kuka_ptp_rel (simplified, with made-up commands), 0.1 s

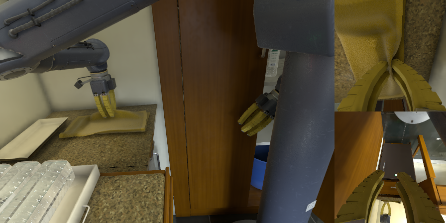R joints -30 12 -31 132 38 -79 -11, 214 4 210, 30 57 -76, -88 47 0, 31. L joints 34 70 -53 108 97 -95 -50, 451 481 303, 0 0 -100, 92 -39 0, 3. Camera -290 501 639, 84 -30 -45, -38 -92 -9

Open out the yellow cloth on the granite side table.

R: GRIP(30.4)
L: PTP_REL {A1 -0.33, A2 1.23, A3 0.15, A4 1.13, A5 0.35, A6 0.41, A7 0.04}
L: GRIP(1.9)
